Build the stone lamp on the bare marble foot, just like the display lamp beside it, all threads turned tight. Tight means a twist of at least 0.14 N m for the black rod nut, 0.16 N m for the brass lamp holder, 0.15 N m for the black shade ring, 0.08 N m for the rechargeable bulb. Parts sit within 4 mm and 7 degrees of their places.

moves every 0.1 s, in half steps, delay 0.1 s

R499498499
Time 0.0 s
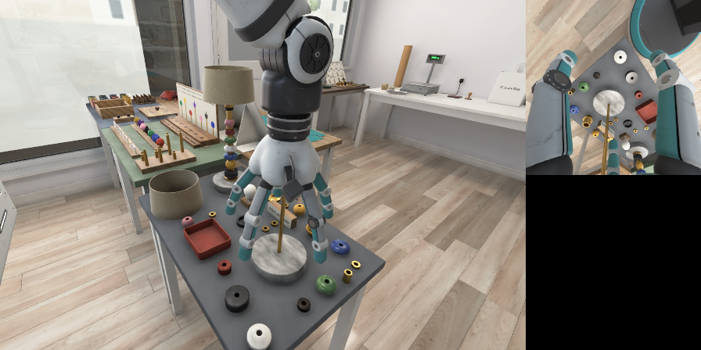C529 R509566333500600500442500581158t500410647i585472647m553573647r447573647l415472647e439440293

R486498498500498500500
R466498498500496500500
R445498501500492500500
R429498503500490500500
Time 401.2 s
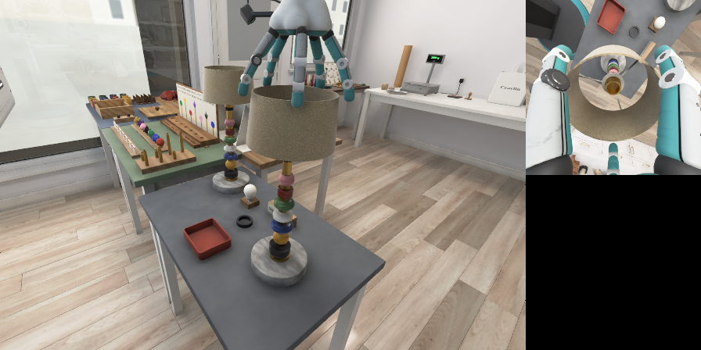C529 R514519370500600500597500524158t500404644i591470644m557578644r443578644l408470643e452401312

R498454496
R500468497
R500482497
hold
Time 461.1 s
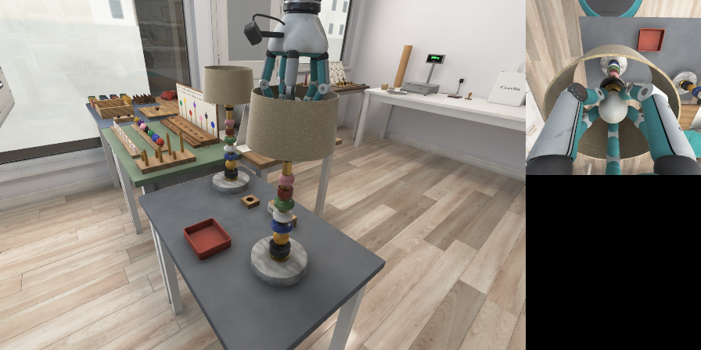C529 R514528371500600500545500589038t500472647i526491647m516522647r484521647l474491647e455403315

R501498499500606500500m496493497l507503497
R501498499500606500500
R500498497501606499500
R500498497501606499500
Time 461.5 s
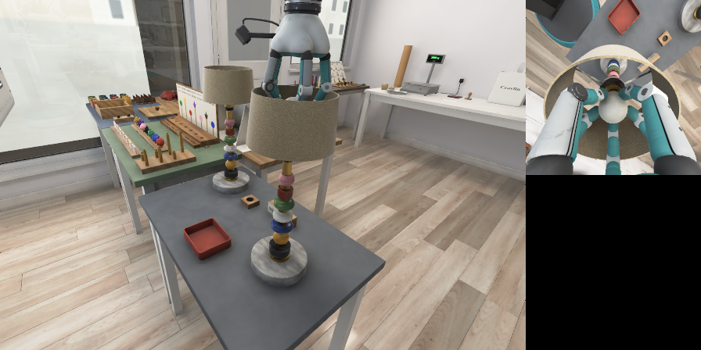C529 R514528370500600500595500531038t500472647i526491647m516521647r484521647l474491647e455403315

R500498497500606500500
R500498497501606501500
R500498497501606499500
R500498497501606499500
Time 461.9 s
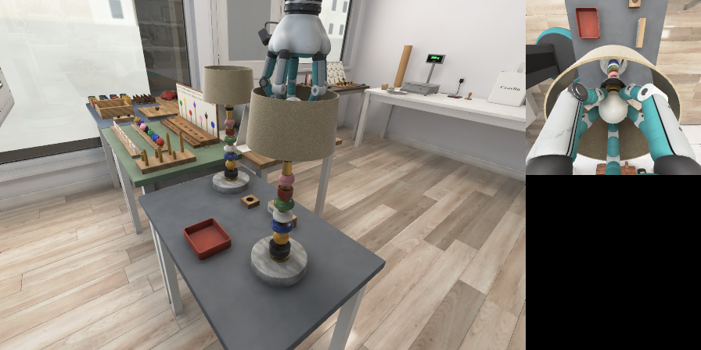C529 R514528370500600500592500462038t500473647i526491647m516521647r484522647l474492647e455403315

R500498497500606500500
R500498497500606500500
R500500497500606500500
R500498497501606499500
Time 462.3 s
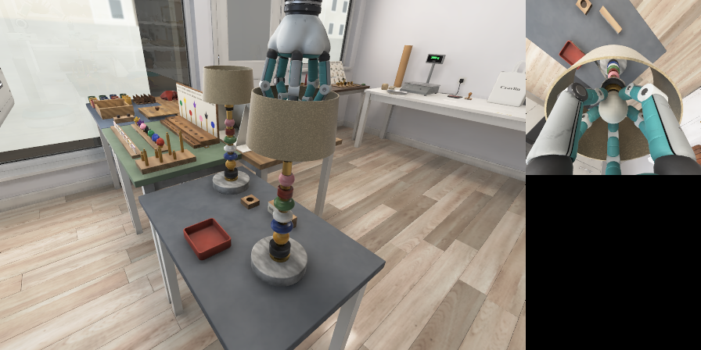C529 R514528370500600500528500404038t500473647i526491647m516522647r484522647l474492647e455403315

R500498497501606499500
R500498497500604500500
R500498497500584500500
R500498497500544500500
